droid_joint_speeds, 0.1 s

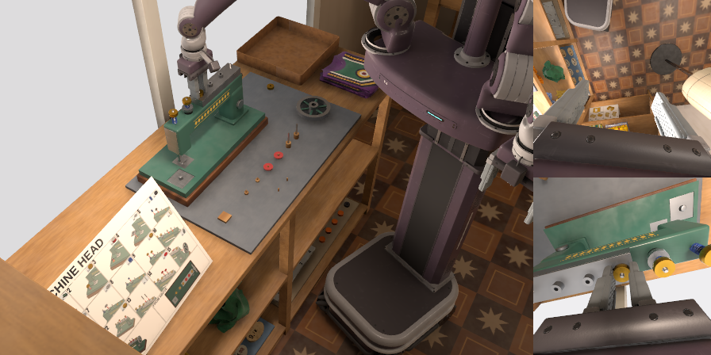R joints 36 52 18 60 -1 49 40, 480 -492 257, 0 -1 -100, 96 26 -1, 23. L joints 36 -18 44 102 0 52 -36, 294 359 432, 0 0 -100, 0 100 0, 94. Torso joints 941. Base. Camera 1072 623 1230, -41 -55 -73, -80 60 -1

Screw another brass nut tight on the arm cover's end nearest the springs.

[0.00, -0.03, 0.03, 0.02, -0.01, -0.04, 2.12, 0.81, 0.00, 0.00, 0.00, 0.00, 0.00, 0.00, 0.00, 0.00, 0.000, 0.000, 0.000, 0.00]
